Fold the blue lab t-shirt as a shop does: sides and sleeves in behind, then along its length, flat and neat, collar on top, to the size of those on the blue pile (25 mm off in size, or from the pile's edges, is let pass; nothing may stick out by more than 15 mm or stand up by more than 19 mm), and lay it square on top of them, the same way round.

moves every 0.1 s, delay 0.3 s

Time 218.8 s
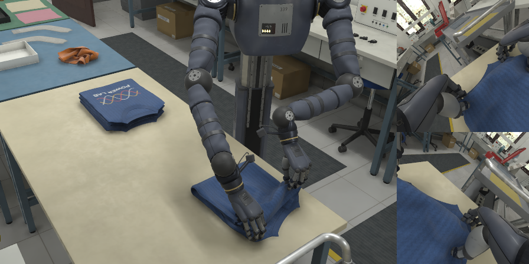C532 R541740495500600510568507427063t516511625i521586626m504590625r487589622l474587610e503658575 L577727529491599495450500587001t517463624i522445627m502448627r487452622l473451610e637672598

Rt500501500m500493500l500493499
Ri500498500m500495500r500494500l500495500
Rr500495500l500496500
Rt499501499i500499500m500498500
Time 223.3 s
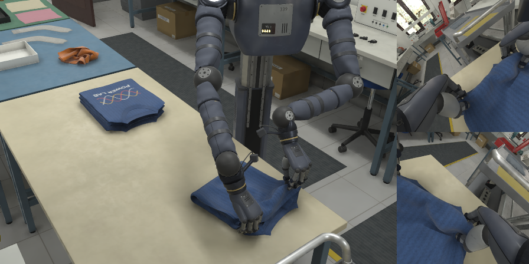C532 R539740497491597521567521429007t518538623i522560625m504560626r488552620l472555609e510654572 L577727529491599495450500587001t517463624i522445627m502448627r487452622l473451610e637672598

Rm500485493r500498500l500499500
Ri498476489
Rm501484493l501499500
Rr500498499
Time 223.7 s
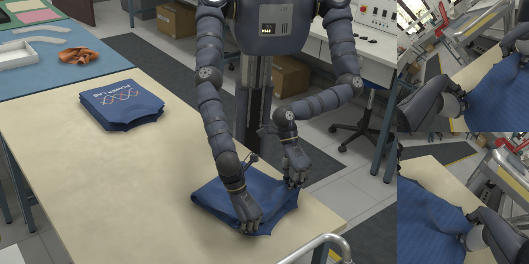C532 R539740497491597521567521429007t518538623i522559626m504560626r488552620l472554609e511654572 L577727529491599495450500587001t517463624i522445627m502448627r487452622l473451610e637672598

Rr500498499
hold
hold
hold
hold
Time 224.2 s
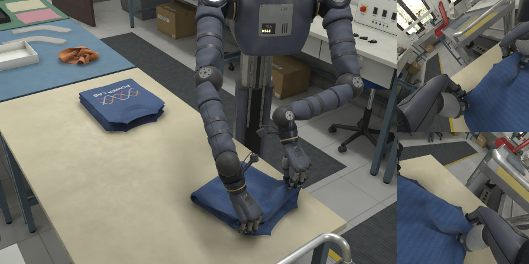C532 R539740497491597521567521429007t518538623i523559626m505560626r488551620l473553609e511654572 L577727529491599495450500587001t517463624i522445627m502448627r487452622l473451610e637672598

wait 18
R497499502499501500500 L500498500
R496495505499501499500 L500495499499500500500
R493489507498502497500 L499492499
R492484507497503496500 L499490500
R492481508497503496500 L499489500
R494481509497503496500 L499489500500501500500
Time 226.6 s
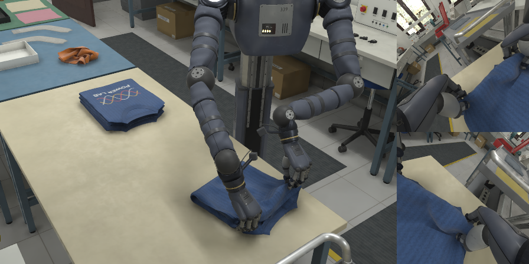C532 R539738498492598519567520428007t518538623i523559626m505560627r488551620l473553609e504655573 L577726528491599494450500587001t517463624i522445627m502448627r487452622l473451610e637672598

R494481508497503497500 L500490499e502494495
R494482507497503497500i496476489 L500490499
R495485506497502497500t503537479 L499491500
R496489505498501497500 L499494500
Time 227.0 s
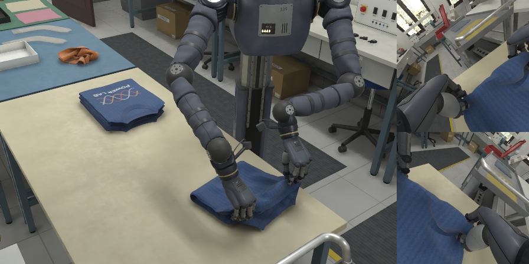C532 R535731501498599515564512424007t518538623i523559626m505560627r488551620l473553609e487654577 L577721528491599494451501587001t517463624i522445627m502448627r487452622l473451610e637671597

R498494503 L500497500
hold
hold
hold
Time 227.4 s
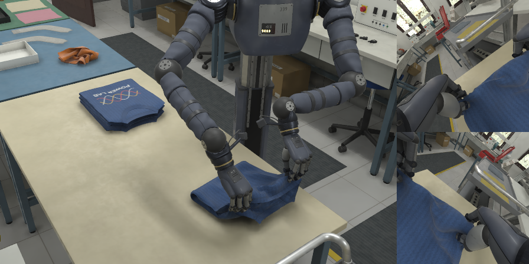C532 R534725503502599511563507422007t518538623i523559626m505560627r488551620l473553609e478652581 L576718528491599494451501587001t517463624i522445627m502448627r487452622l473451610e638670595

R500499500500501500500
R500499500
hold
hold
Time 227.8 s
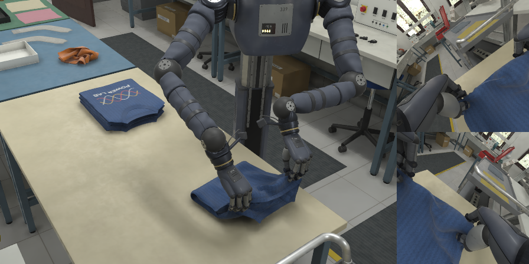C532 R534725503502599511562507422007t518538623i523559626m505560627r488551620l473553609e478652581 L576718528491599494451500587001t517463624i522445627m502448627r487452622l473451610e638670595

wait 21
R499497501 L499496501
R499493501499500499500 L498492503
R498488502498500498500 L497488505499500499500
R496486504498501498500 L496485507498500499500
